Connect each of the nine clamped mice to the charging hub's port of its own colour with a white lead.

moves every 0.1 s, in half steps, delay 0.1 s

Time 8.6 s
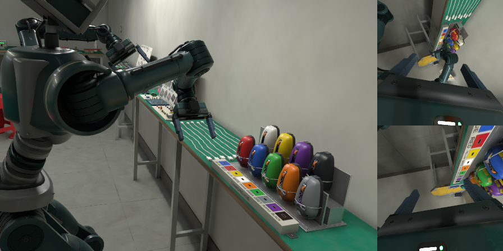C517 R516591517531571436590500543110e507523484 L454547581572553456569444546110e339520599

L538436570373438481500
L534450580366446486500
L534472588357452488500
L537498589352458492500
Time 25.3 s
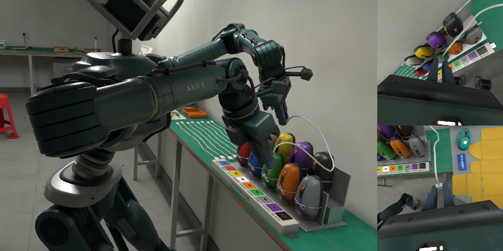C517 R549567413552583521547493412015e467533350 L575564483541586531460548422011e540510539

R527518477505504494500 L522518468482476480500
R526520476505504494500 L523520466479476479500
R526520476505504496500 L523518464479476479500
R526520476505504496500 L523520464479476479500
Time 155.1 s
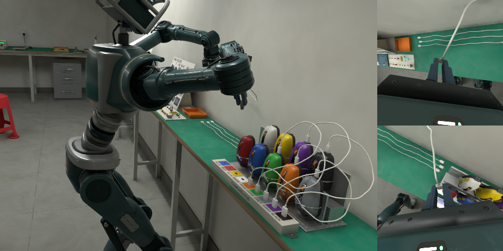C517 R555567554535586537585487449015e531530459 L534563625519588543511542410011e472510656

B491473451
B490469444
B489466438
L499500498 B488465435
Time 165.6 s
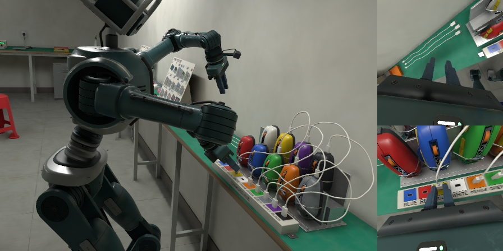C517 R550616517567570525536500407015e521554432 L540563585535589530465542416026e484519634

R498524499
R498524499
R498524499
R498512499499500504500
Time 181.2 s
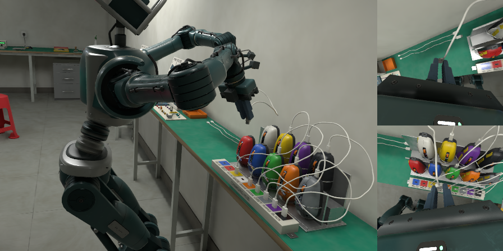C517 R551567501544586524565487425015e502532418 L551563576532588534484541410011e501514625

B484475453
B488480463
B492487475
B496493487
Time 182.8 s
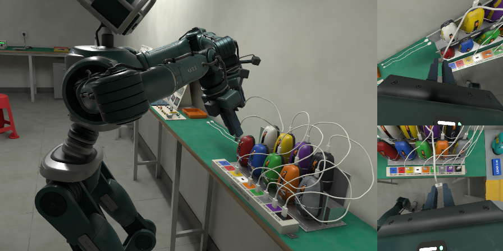C517 R540569467550585517550488414015e475534394 L553566539542587527481537409011e510515597

R518522482508506493500 L527524463483476478500
R518524482508506493500 L527524463482476476500
R518524482508506493500 L527524463482476476500
R515522481508506493500 L525522465483476478500
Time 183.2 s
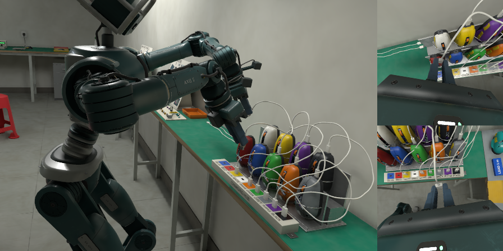C517 R544574463555581520546491412015e471538392 L559571531551582524503527404011e512519591

R517522480508506493500 L525522465481476479500
R518522482508504493500 L528524467482476476500
R518522482508506493500 L529530472483478478500
R515522481508506493500 L529534479484480480500e508520471
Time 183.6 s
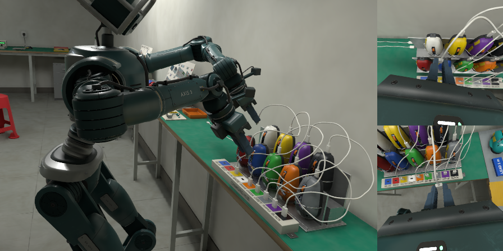C517 R547579460559577523542494410015e467541390 L564576524560576525523513404011e514522584

R515522481508506493500 L530540489487482483500
R516522483508504493500 L528542496490486486500
R516520485507504494500 L519540501493492492500
R512518486505504496500 L511532503496496495500
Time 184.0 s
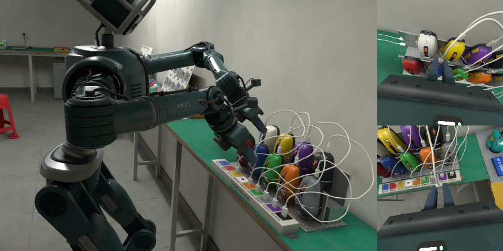C517 R551583456564573525539498408015e463544389 L570584522565571526535501406011e516528580

R509512489505504496500 L507522502
R506508492 L503514503
hold
L500502500
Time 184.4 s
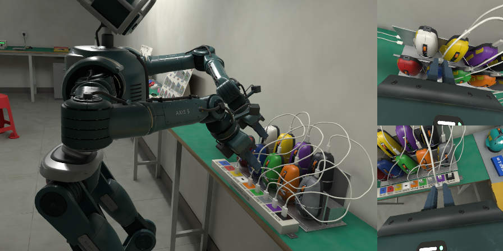C517 R553586454566571526537500407015e461545389 L571589523566571526536500407011e517531580

hold
hold
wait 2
R501500502
hold
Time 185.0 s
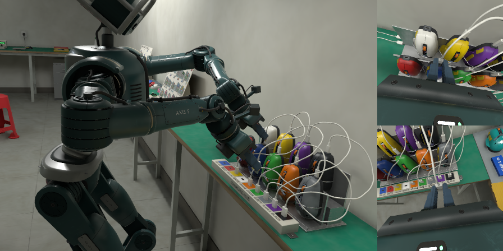C517 R553586454566571526537500407015e461545389 L571589523566571526536500407011e517531579

R501500502
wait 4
L498502501
L498506501500498500500
L499508502
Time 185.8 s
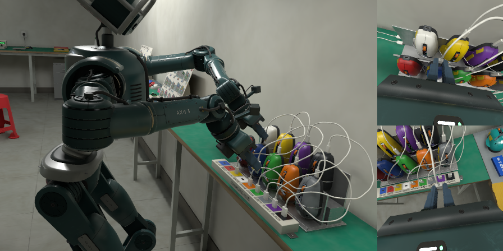C517 R553586454566571526537500407015e462545389 L571589523566571526536500407011e517531579

L499512502
L498516501
L500518500
L499516498
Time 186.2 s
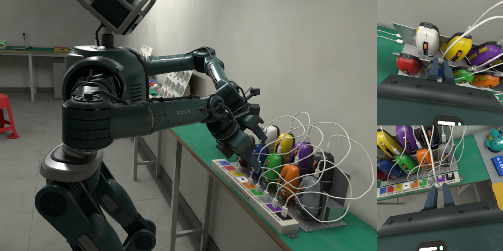C517 R553586454566571526537500407015e462545389 L571591523566571526537500407011e517532579

L500520500
L500526500e501504496
L498526501e501504496
Le501506498
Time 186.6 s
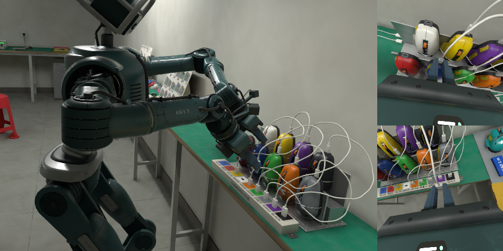C517 R552586454566571526537500407015e462545389 L571593523567569526537499407011e518533579

L500514500
L500506500
L500500500
L501496502
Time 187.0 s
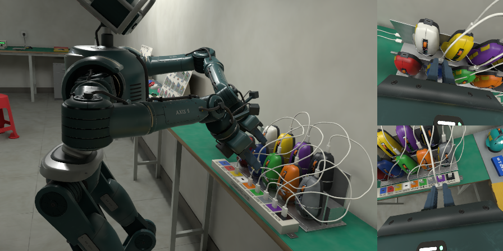C517 R553586454566571526537500407015e462545389 L571593523567570526537500407011e518533578

hold
hold
L500496500502500499515
hold
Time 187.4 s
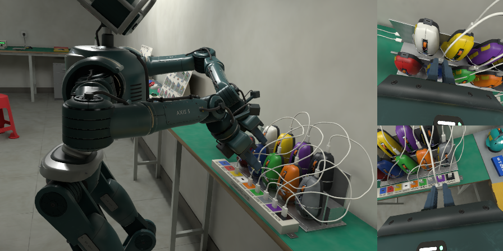C517 R553586454566571526537500407015e462545389 L571593523566571526537500407011e517533579

hold
hold
L500500500
hold
L498498499
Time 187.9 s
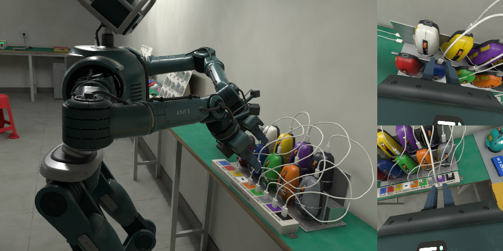C517 R553586454566571526537500407015e462545389 L571592523566571526537500407026e517532579

L493494498
R499500502 L486486494
R497500505 L477476492
R495504518 L469470495501500502500
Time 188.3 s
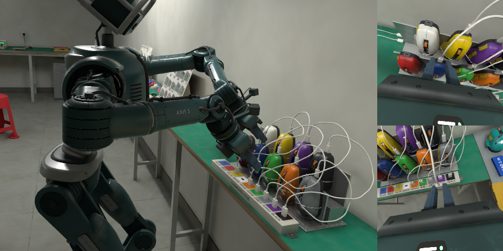C517 R552586454566571526537500407015e462545389 L569590522566571526537500407026e517532579

R492508536 L466464504501504504500
R486512558 L465464521504506507500
R480514581 L466466539507510510500
R477518597e578486529 L467470558510514514500e485468561
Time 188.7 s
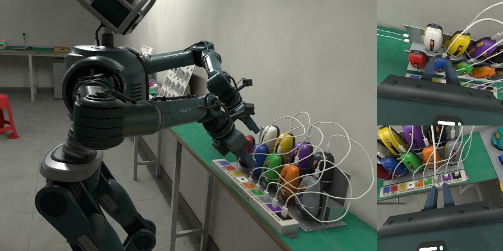C517 R550588463566571526537500407015e466544390 L562583524564572526534503406026e516527582

R473520604 L469472572513516517500e480468575
R473520606499500498500 L470472580514518519500e475472578
R472522609 L470472580514518519500
R473522606 L470474580513518517500
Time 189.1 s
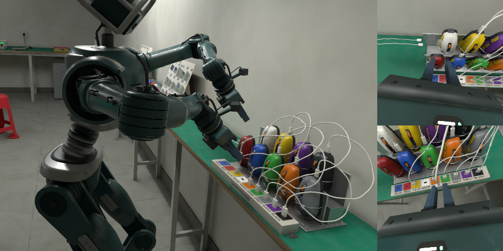C517 R545592485566571526537499407015e484542398 L555577539559577524521515403026e512521597

R473520606 L470472580514518519500
R473520606e595508601 L470472580514518519500
R472522609e588512614 L470472582514518519500
R475522605e573518620 L470472582513518517500
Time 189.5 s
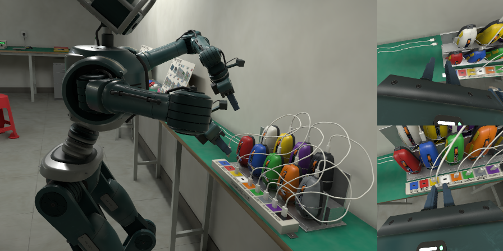C517 R539596507566571526537500407015e505544417 L549571556552582525505526404026e505518613

R477524605e561524620 L470472580514518519500e448494570
R489524597e545524610 L470472580514518519500e448494563
R503530587e530526593 L470470580513518517500e447500560
R519536570e519528571 L470472582513518517500e444508558
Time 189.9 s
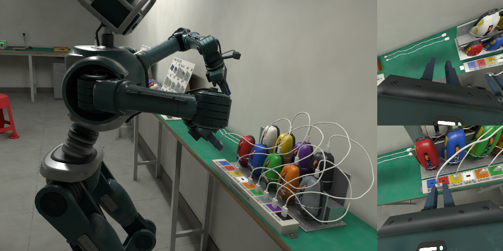C517 R535601528566571526536500407015e518548441 L542565573544586526488534407026e494517627

R529538550e510526547 L470472582514518519500e445508552
R530538531e503524530 L472472575513518517500
R522534517e501518516 L474476566511516516500
R513526509 L480482552508512512500
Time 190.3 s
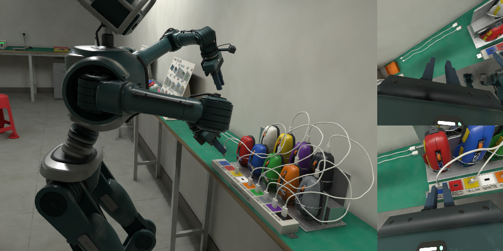C517 R541609538566571526537500407015e521553452 L536559589537588528472540413026e482519638

R507518502 L486486538507508508500
R502510499 L494492521506504505500
hold
R500500500
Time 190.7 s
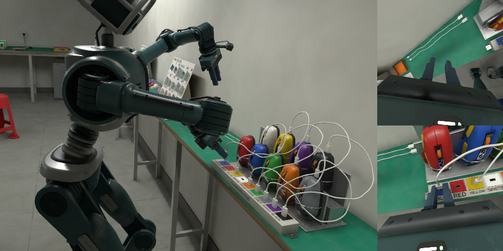C517 R542613539565571526537500407015e521556453 L533557596534589530465542416026e477521643

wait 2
R500502500501502498500
hold
R500506500
R502508499502502499500
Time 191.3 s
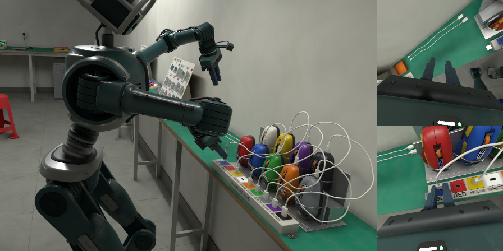C517 R542613539566570526536500407015e521556453 L533557596534589530465542416026e477520642

R500514500
R499516498
R500516500
R500516500
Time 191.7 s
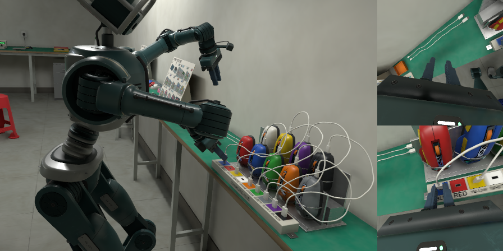C517 R542615538567570526535501406015e520558454 L533557596534589530465542416026e477520642

R500520500
R498524501
R498524501499500502500
R498524501
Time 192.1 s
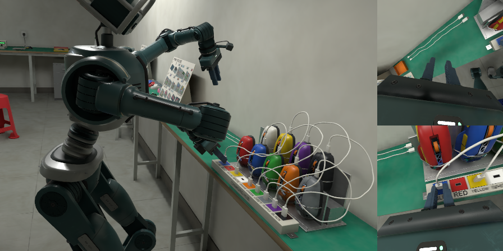C517 R542617538568568526535501406015e520560454 L533556596534589530465542416026e477520642

R500512500
R500506500
R500500500
R501496502
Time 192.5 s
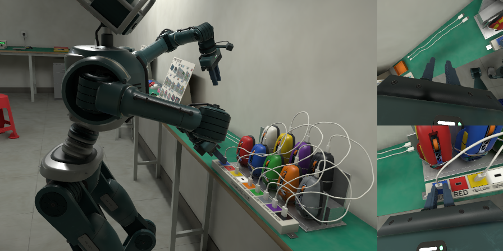C517 R542618538568569526535500406015e520561454 L533557596534589530465542416026e477521642

hold
R501494502
hold
hold
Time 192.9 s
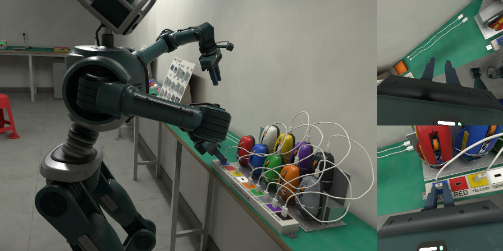C517 R542618538567570525535500406015e520560454 L533557596534589530465542416026e477521642

R500500500500500500500 L498500501
hold
hold
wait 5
R500500500500500500513
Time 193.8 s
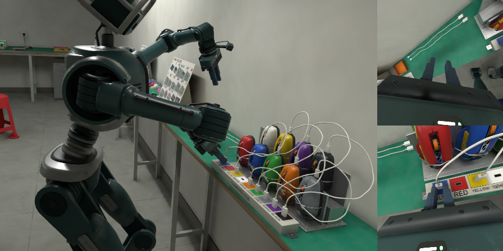C517 R542618538566570525535500406015e520560454 L533557596534589530465542416026e477521643

hold
hold
hold
R498498501
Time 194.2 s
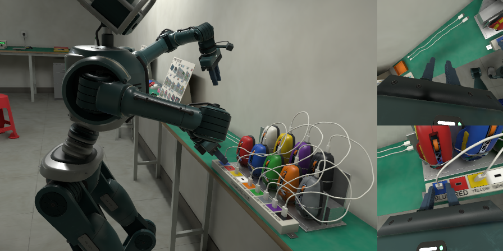C517 R542618538566570525535500406028e520560454 L533557596534589530465542416026e477521643

R495492497 L500500500501502502500
R488482495501500498500 L501500502503504503500
R479472492499498498500 L501500502504506507500
R473464485498498501500 L498500501507508508500
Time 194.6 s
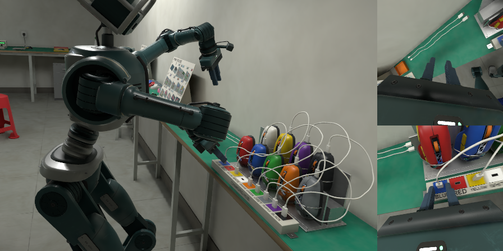C517 R540615538567570526535501406028e520560453 L533557596533589531463542417026e477520642

R471452473495496504500 L498500501507510510500
R476444461492494507500e498448465 L498500501510512512500
R485434448484490511500 L498500501510514512500e503484491
R492428440481488514500 L498500501510514512500e499478490
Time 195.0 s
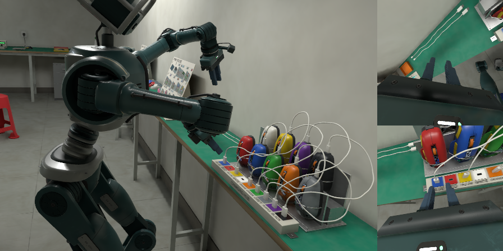C517 R535605532564573525539497408028e520553448 L533557596528590534453543423026e479520641

R498426432478486517500 L499500502510514512500
R502424429477486519500 L499500502510514514500e501480489
R504422428477484519500 L499500502510514514500e498472486
R504422428476484518500 L498498501508512512500e495468485
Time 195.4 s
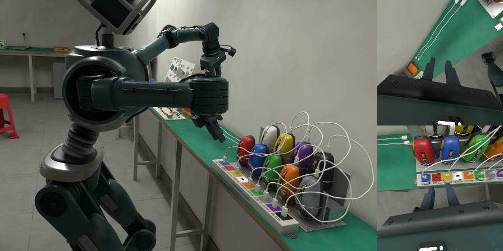C517 R535589518553583518548489413028e516538435 L533557597523590537442543431026e479516639

R506422427476484518500 L498498501508512512500
R506420427477486519500 L499500502510512512500e502482487
R504422428477486519500 L499500502510514512500
R504422428476484518500 L498498501510514512500
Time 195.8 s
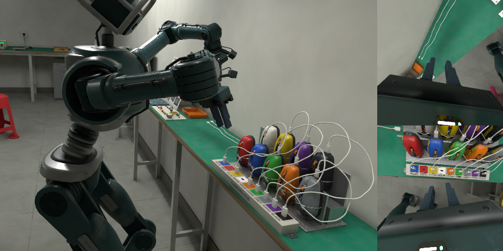C517 R535573503540591509559482422028e508528424 L532557597519589541432542440026e479511636

R504430436478486517500 L498500501508512512500
R503442447481490514500 L499502502507508510500e503486489
R503458462486492510500 L501500502506506507500
R501474475492494507500 L500498500503504503500e495484491
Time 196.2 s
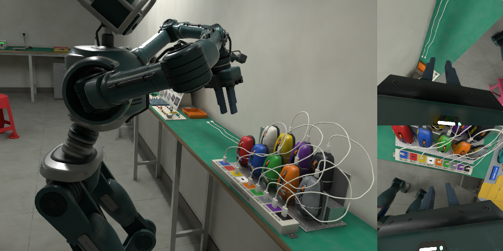C517 R536559490530595499568478431028e502522420 L532557597515588545424539448026e480509634

R500488487 Le494488495
hold
hold
hold
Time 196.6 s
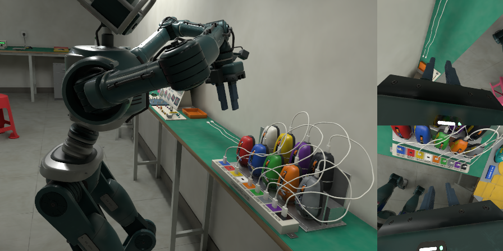C517 R536557488528596497570477432028e501521419 L532556597515588545423539449026e479506633

hold
hold
hold
R502500499
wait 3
B501502503
B505507511
B510514522
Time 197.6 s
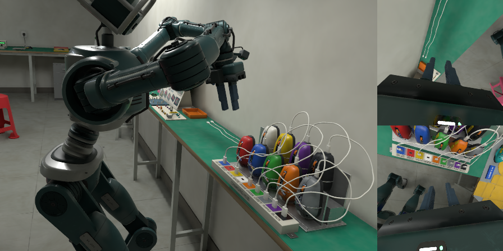C517 R536557488528596497570477433028e502521419 L532556597515588545423539449026e479506633

B514521534
B518526543
B521531550
B523535556
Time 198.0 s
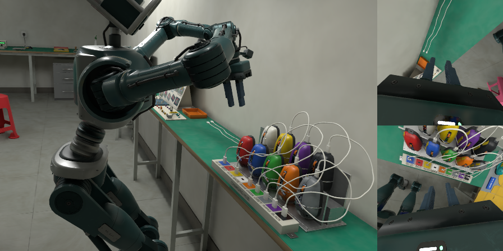C517 R544557505528596500576477439028e515521434 L530556614511588546428539443026e474506645

B524537559
R498500501 B524537560
B524537560
B522534556
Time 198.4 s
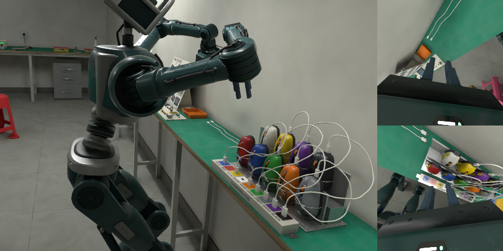C517 R554557540528596504585477452028e538521464 L522556645503588547438539431026e462506666

B520530549
B517525540
B513519530
B508512520
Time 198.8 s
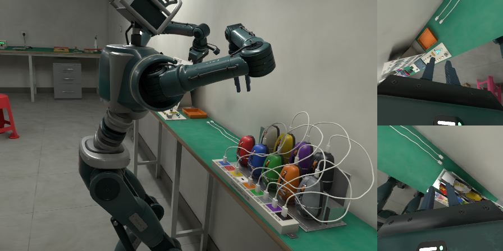C517 R558557571527596508591477465028e553521494 L511557670496588547449539423026e448506682

hold
hold
hold
hold
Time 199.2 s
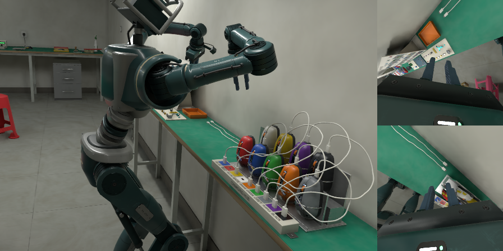C517 R558557578527596509592477468028e555521501 L508556676494588547452539421026e445506686

hold
R502508501496498501500 L505508503501502502500
R504518501492496502500 L509518503502504506500
R509532503484492503500 L517534508501508510500
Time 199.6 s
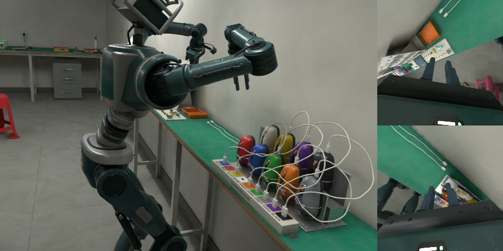C517 R558558578527596509592477469028e555521501 L508557676494588547451539422026e445506686

R514544506478488504500 L522548510502512514500
R517558508473484506500 L529560512503516518500
R519564507471482507500 L534568515506518519500
R519568509469482507500e510510553 L536574514506520521500e557518489
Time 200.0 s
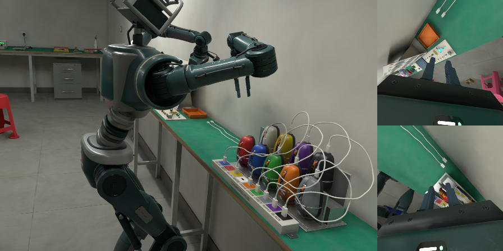C517 R560566579524597497595476480028e558524508 L512566678489586549442535427026e452509686

R519568509466482506500e502496556 L536574514504520522500e559520487
R521566508468482505500e501502560 L536572514504518522500e559526487
R521564508468482505500e504514562 L536572516504518520500e559530487
R521566508469482507500e499510567 L538572516504520520500
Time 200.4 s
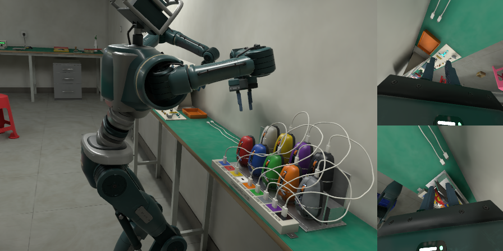C517 R565581581521595477598478498028e559525520 L520582681483583554427526437026e465514683

R521566508469482507500e495510568 L538570516504520520500
R521564508468482505500e494520571 L536572516504518522500
R522562510468482505500 L536570514506518519500
R521566508469482507500 L534572515506518519500
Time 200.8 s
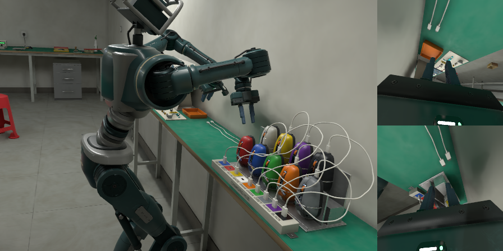C517 R569594583521588458598484515028e558528534 L527597684478578558416515448026e477522680

R521564506469482507500 L530568516503518518500e540560486
R520564503473484506500 L522562517503516516500e529558491
R518562497476486503500 L511558516503512512500e519548494
R514556492480488504500 L505550515502508508500e510542499
